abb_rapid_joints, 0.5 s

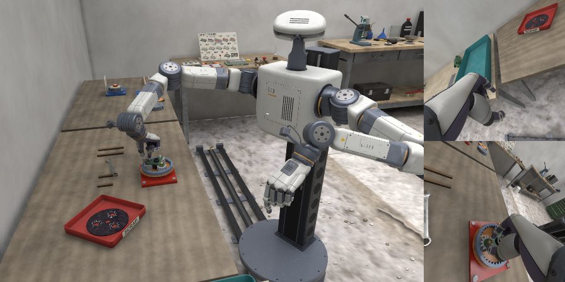R joints 100 35 -118 70 -72 110 2, 544 -331 89, 0 0 -100, -88 -47 0, 8, tips 15 30 124, 15 63 126, 7 44 75, -10 40 66, -21 39 60. L joints 64 72 -55 126 65 -75 43, 495 276 163, 0 0 -100, -99 17 0, 32, tips 15 -14 124, 15 -79 126, 6 -43 74, -9 -40 66, -21 -39 60. Torso joints 612. Base. Camera 1109 682 705, -61 -67 -44, -74 67 -1
T_ROB_R: MoveAbsJ [100.2,35.4,-118.0,70.1,-72.4,109.6,2.2], vmax, fine, tool0;
T_ROB_R: g_MoveTo 8.2;
T_ROB_R: Set_thumb [15.2,30.4,124.4];
T_ROB_R: Set_index [15.2,63.4,125.7];
T_ROB_R: Set_middle [6.5,43.9,74.6];
T_ROB_R: Set_ring [-9.9,40.3,66.1];
T_ROB_R: Set_little [-21.1,38.9,59.6];
T_ROB_L: MoveAbsJ [63.8,71.5,-55.2,125.9,64.6,-74.8,42.5], vmax, fine, tool0;
T_ROB_L: g_MoveTo 31.9;
T_ROB_L: Set_thumb [14.6,-14.3,124.4];
T_ROB_L: Set_index [15.0,-79.2,125.6];
T_ROB_L: Set_middle [6.0,-43.2,74.0];
T_ROB_L: Set_ring [-9.5,-40.2,65.8];
T_ROB_L: Set_little [-21.1,-38.9,59.8];
Set_torso [612.3];
Set_base [0.0,0.0,0.0];

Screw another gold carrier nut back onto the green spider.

T_ROB_R: MoveAbsJ [108.6,43.5,-124.3,100.4,-104.4,95.1,-40.0], vmax, fine, tool0;
T_ROB_R: g_MoveTo 8.0;
T_ROB_R: Set_thumb [15.2,30.1,124.4];
T_ROB_R: Set_index [15.1,63.8,125.7];
T_ROB_R: Set_middle [6.5,43.9,74.2];
T_ROB_R: Set_ring [-10.0,40.7,65.4];
T_ROB_R: Set_little [-20.8,38.8,59.6];
T_ROB_L: MoveAbsJ [63.7,71.5,-55.3,125.9,64.5,-74.7,42.6], vmax, fine, tool0;
T_ROB_L: g_MoveTo 32.1;
T_ROB_L: Set_thumb [14.8,-13.8,124.9];
T_ROB_L: Set_index [15.0,-79.4,125.7];
T_ROB_L: Set_middle [6.0,-43.3,74.0];
T_ROB_L: Set_ring [-9.5,-40.4,65.7];
T_ROB_L: Set_little [-20.9,-38.9,59.9];
Set_torso [613.2];
Set_base [-0.1,0.0,0.0];
